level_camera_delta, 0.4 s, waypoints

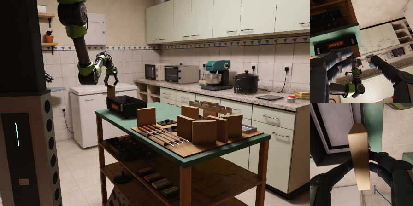R -345 239 1838, -10 99 5, -85 -6 -52, 19, tips 0 -18 144, 12 18 146, -12 18 146. L -730 150 1656, 59 60 55, -43 -34 84, 33, tips 0 26 146, 12 -25 147, -12 -25 147. Base. Camera 440, 0 20 98, 100 2 0

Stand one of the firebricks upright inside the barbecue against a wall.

R496546500499500502485t500524489i500481492m500481492 L500500500t500500500i500500500m500500500 B500500500
